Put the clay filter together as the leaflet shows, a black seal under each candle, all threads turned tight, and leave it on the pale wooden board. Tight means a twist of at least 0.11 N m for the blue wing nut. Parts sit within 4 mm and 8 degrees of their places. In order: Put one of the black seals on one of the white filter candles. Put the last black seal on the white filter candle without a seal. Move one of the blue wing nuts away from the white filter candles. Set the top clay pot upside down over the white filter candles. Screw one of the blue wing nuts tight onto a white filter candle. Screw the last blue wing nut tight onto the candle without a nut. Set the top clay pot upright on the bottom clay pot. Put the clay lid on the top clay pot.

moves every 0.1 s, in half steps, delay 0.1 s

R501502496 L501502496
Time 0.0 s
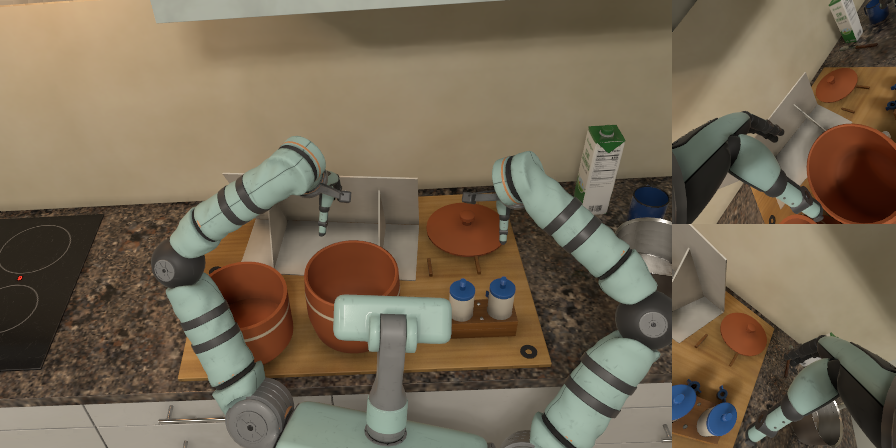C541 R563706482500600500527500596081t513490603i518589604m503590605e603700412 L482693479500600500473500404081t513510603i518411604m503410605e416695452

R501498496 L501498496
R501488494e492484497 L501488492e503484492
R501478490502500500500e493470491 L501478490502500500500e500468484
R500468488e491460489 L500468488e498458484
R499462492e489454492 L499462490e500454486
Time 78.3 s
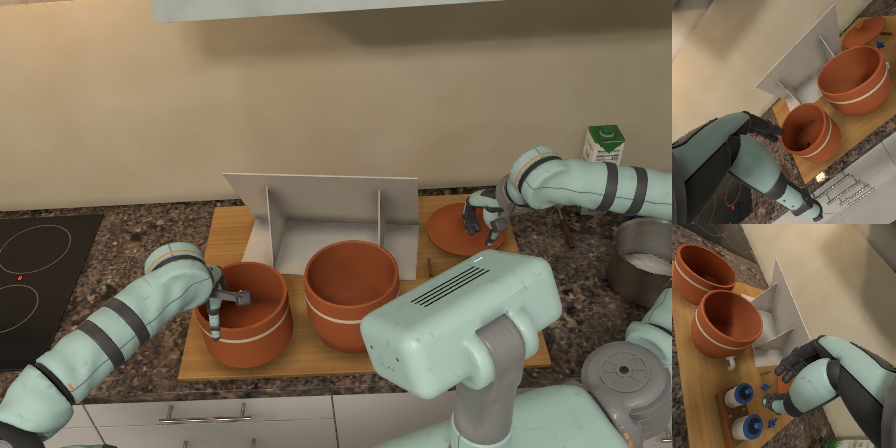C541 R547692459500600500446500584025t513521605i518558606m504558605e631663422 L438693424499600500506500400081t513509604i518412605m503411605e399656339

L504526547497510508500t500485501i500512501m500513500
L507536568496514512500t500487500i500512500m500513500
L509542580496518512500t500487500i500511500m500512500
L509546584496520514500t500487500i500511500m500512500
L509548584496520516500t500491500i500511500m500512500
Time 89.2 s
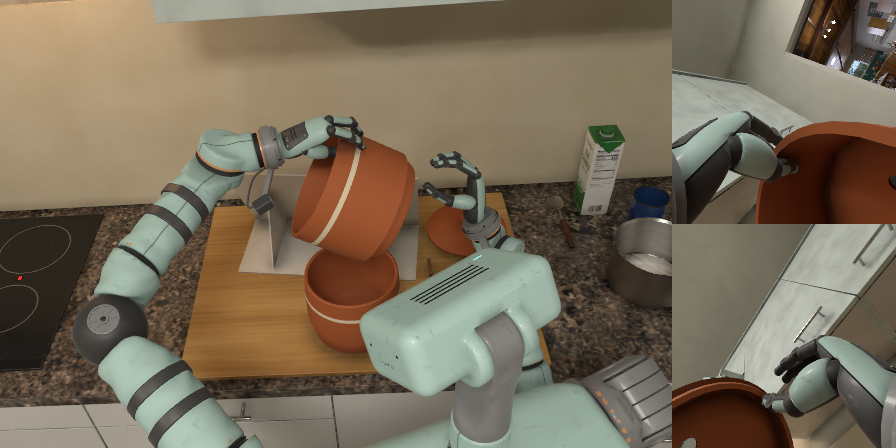C541 R527661461411454496540419542025t513521605i518558606m504558605e570755407 L496641456578553533442581507000t512468605i518455604m502456604e417657383

L503496492
hold
L501496494
R501502496
R494502499500498502500
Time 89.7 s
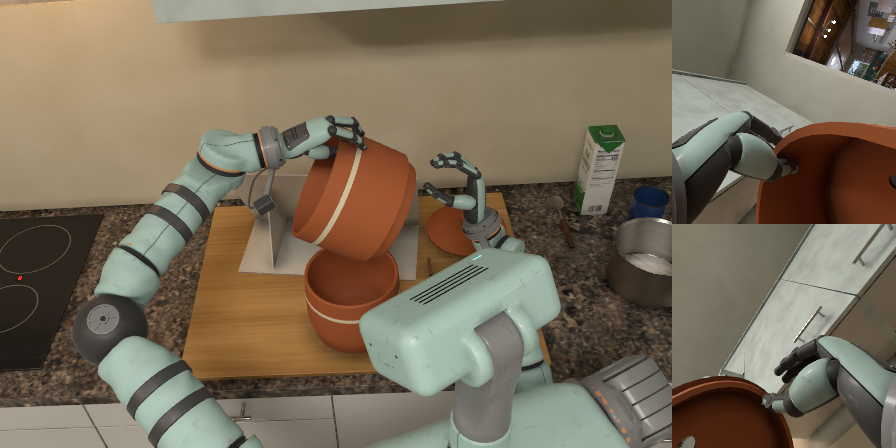C541 R527661461411454496540419542025t513521605i518558606m504558605e570756407 L496641455578553533442581507000t512468605i518455604m502456604e416657383

R488500502501494504500
R477496505501492504500
R469494508499492506500e469482518
R467490506499494504500e481484522
R472488500e489484521
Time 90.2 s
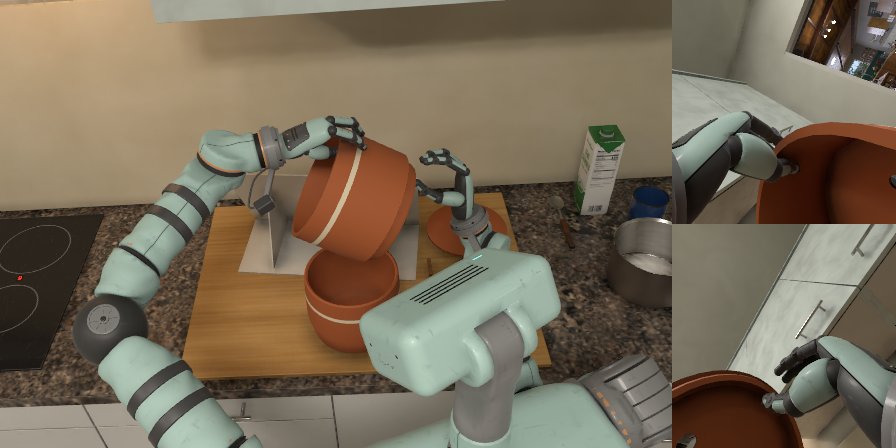C541 R521660464414451491541420545025t513521605i518558606m504558605e563753410 L496641455578553533442581507000t512468605i518455604m502456604e417657383

R480490497e492486515
R488492496e492490511
Re495492509
hold
hold
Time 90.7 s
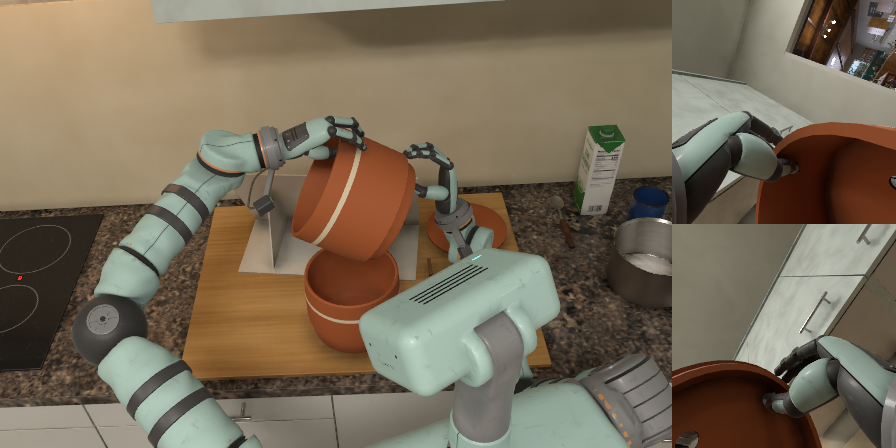C541 R516658464414451491541420545025t513521605i518558606m504558605e562751411 L496641455578553533442581507000t512468605i518455604m502456604e416657383

hold
Rt500505500i500494500m500496500
Rm500495500
Rt500505500i500493500m500495500
Rt500505500i500493500m500501500
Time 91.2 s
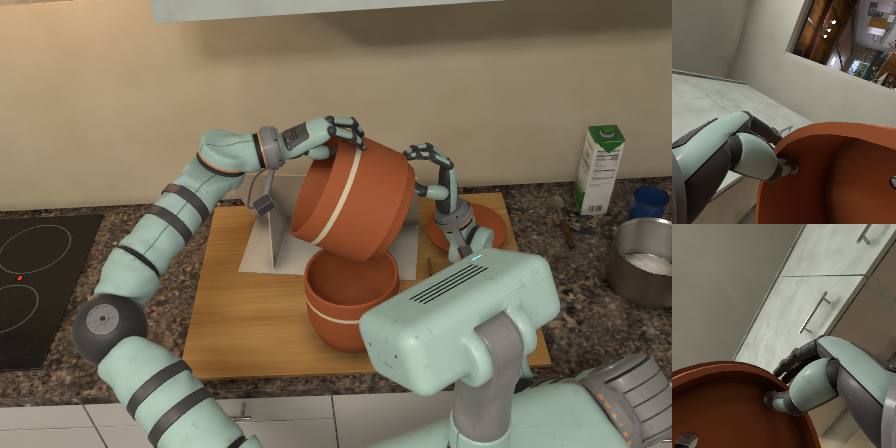C541 R516658464413451491541420545017t513524605i518553606m504555605e562751411 L496641455578553533442581507000t512468605i518455604m502456604e416657383

Rt500505500i500493500
R501500496t499505500i500493500
Rt499505500i500494500
Rt500505499i499494498m500498500
Rt502520492i498485493m500493498 Lt502461475m503510495
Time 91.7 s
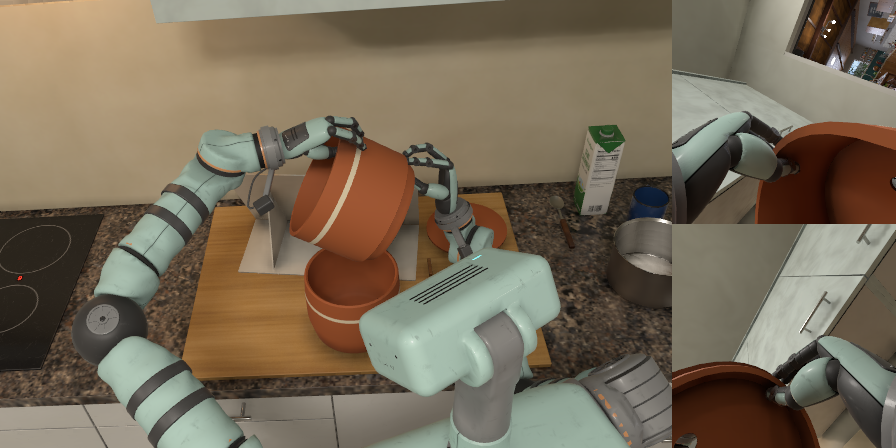C541 R516658464413451491541420545010t513529605i519547607m504557605e562751411 L496641455578553533442581507000t512468605i518455604m502456604e416657383

Rt505533482i497478487m500488495
Rt506539476i498475485m500488495 Lm501509496
Ri498476485m500488494 Lm497505498
Rt507539477i497473485m501485494 L501496494502502498500
R501496494503500496500t506538477i497472484 L497496492503502494500m499507496
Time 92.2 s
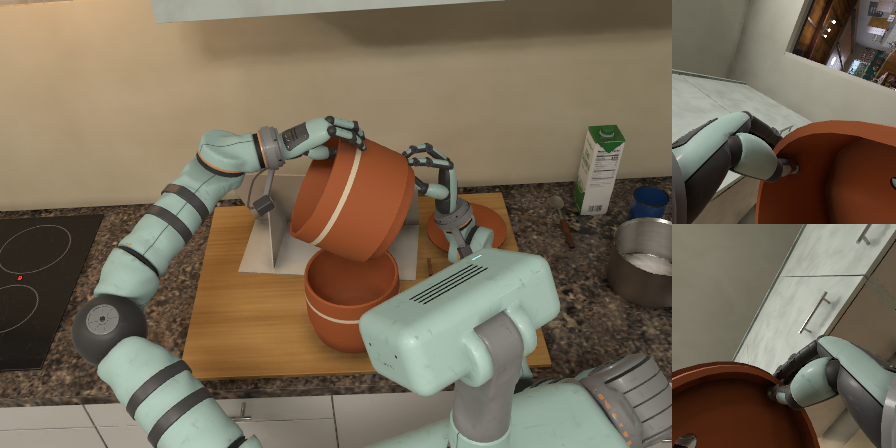C541 R516658464414450491541421545007t513531604i518546606m503555605e561751411 L496641455578552533442581508000t512468605i518455605m504456605e416657383

R499490494506500489500t506537477i497471484 L491498491506500489500m500508496
R497484492509502481500 L485500490508502483500
R495478489511502475500 L482502487511504477500m501509495
R493474489514502470500 L478504485512504471500
R491472489514502468500e593438573 L476506485514502468500
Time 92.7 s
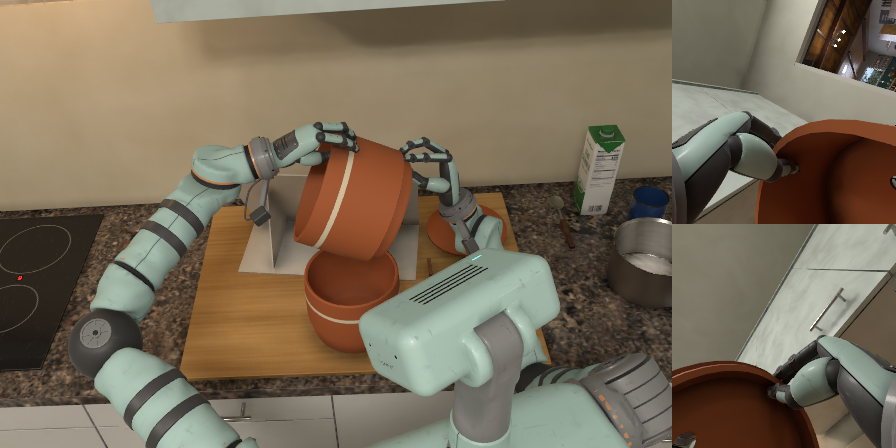C541 R514653463406469489525411537007t513530605i518545606m505555606e576745422 L492641453587534535459590515000t512468605i518455604m504456605e411668382

R490472487514502468500 L476510485514502468500
R488472484514502468500 L478512485514504468500
R486472484512502467500 L478514485514504468500
R484474484512502467500 L480516485514504468500
R482476483514502468500 L482518485515504466500
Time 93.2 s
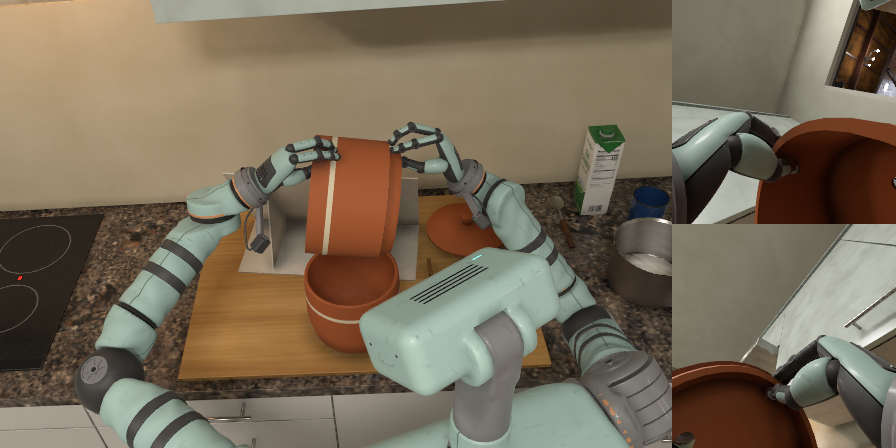C541 R510648460401497489500404527007t513529605i518544606m505554605e599723437 L485643451593505536485595526000t512467605i518455605m504456605e409689383

R480478483514502468500t507539476i497474485 L482520487513504465500
R480478483512502467500 L483522490512504467500
R478480483512502467500 L485524490514502468500
R478480483512502467500 L487526490514502468500
R478482483512502467500 L487526492512502467500
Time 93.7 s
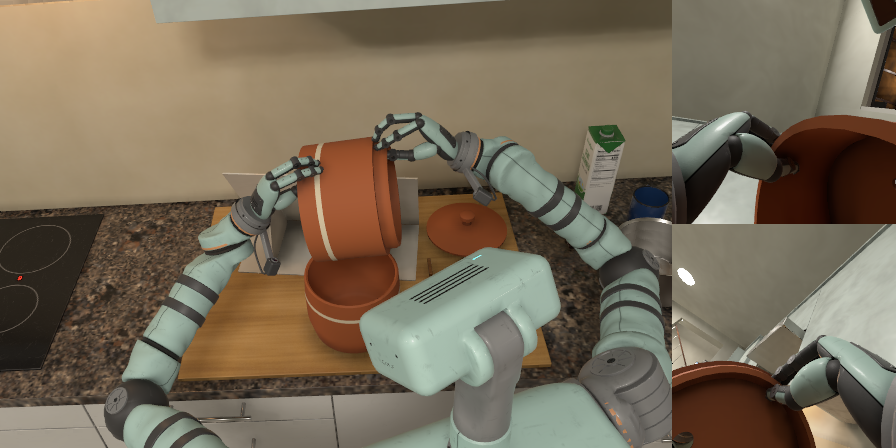C541 R505643458405529493470406515007t513528605i518543606m505553605e608697442 L479648448590471532515591538000t512467605i518454605m504455605e414709384

R478486485510502471500e495420507 L491526493512502469500
R482488485509502477500e491436505 L493522493509502475500
R489490488506500483500i497476486m499488494e492456503 L497514494506502485500
R495492491503500490500e490472503 L501510494505502491500
R499494492
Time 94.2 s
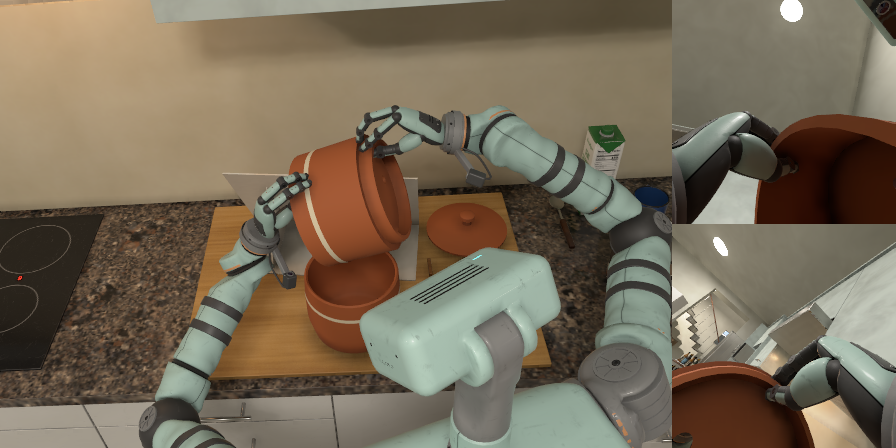C541 R500642456414551498449414508007t513528605i518542605m503553605e607683443 L476652447581449527536582545000t512466604i518454605m504455605e421719386

hold
hold
hold
L499506496t501475488i499515493m500507497
Lt500496499i500503499m500501500
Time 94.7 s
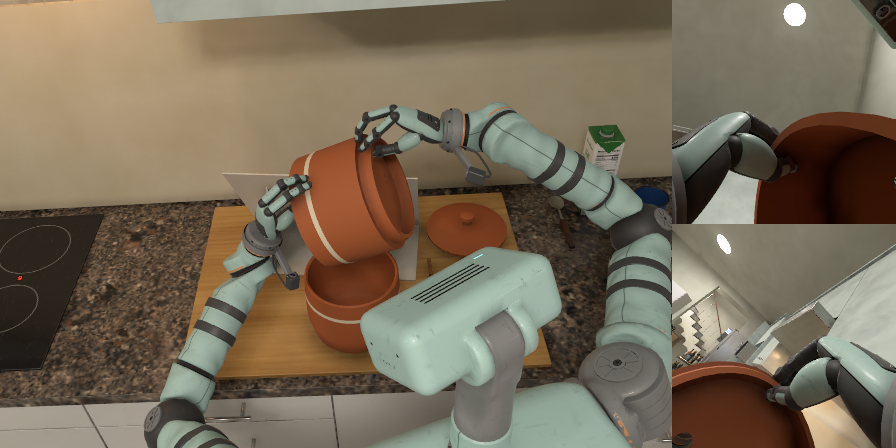C541 R500641456414551498449414508007t513527605i518542605m503552605e607683443 L476653447581448527537581545000t512466604i518454605m504455605e422720386

L501502494t500501500i499499500m500499500
R503496494 Lt499501500i499498500m500498500
Lt499501500i499498500m500498500
Rt507542474m501496498 Lt499501499i500498500m500497500
Rt507541475m501498499 L501500496t500508499i500493500m500493500
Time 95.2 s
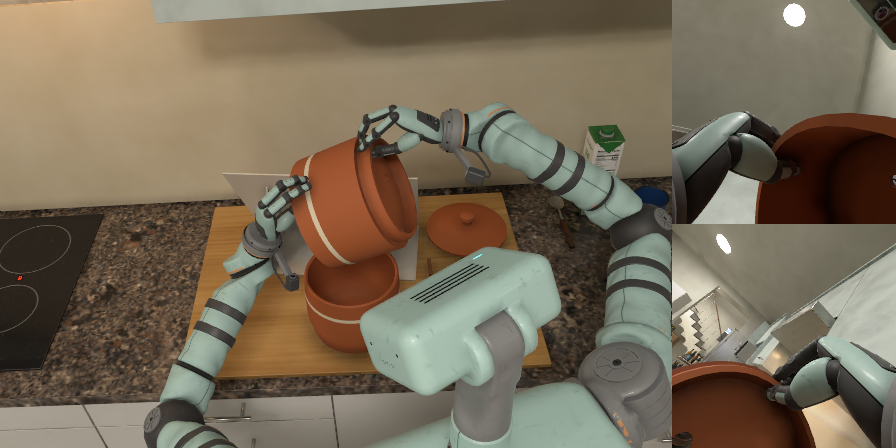C541 R500641455414551498449414508003t513528605i518543606m503545601e607683443 L476653447581448527537581545006t512470605i518451605m503452605e422720386

Lt500512499i500490500m500490500
Lt501512499i500493500
Lt501505500
hold
Lt500498501
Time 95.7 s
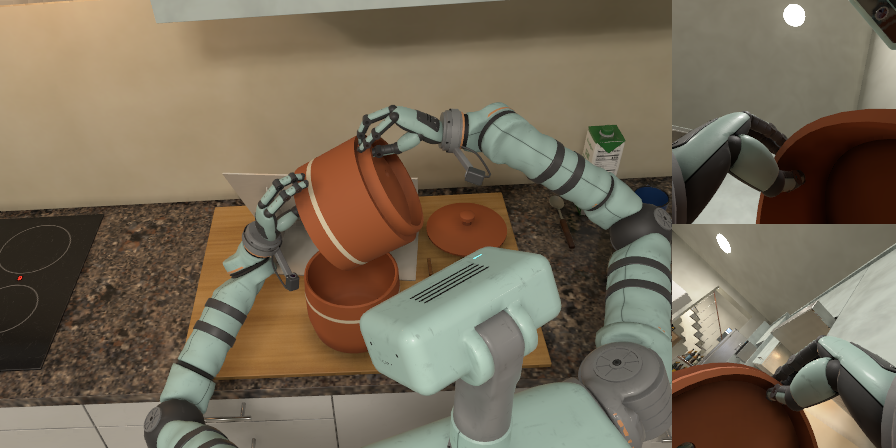C541 R500642455414551498449414508003t512529605i518543606m504546602e607683443 L476653447581448527537581545026t513481604i518442605m503442605e422720386

Ri497477487m500495498 L499502496
L492504497t500499500
L484506496
L476510497
L466516499
